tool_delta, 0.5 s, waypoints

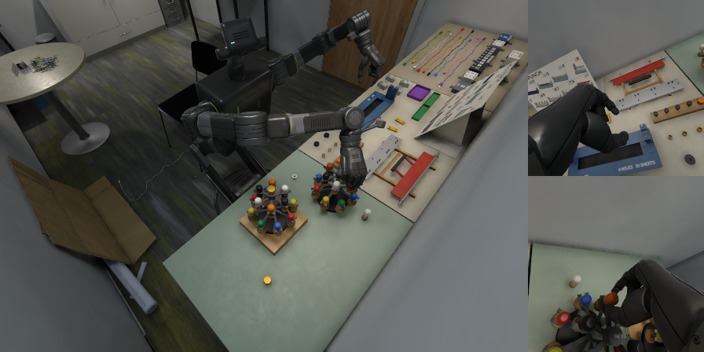R 262 727 511, 1 100 -1, 14 -2 -99, 9, tips 15 29 124, 16 62 126, 6 44 63, -10 42 56, -22 42 51. L 391 635 956, -12 98 -17, -81 0 58, 19, tips 15 -23 125, 15 -71 126, 6 -43 74, -10 -41 66, -21 -39 60. Base. Camera 913, -5 80 60, 100 6 0

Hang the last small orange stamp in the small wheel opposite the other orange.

R497494503500500500491t503511497i501489497m500501499r500501499l501499501 L500500500500500500501t500500500i500500500m500500500r500500500l500500500 B500500500
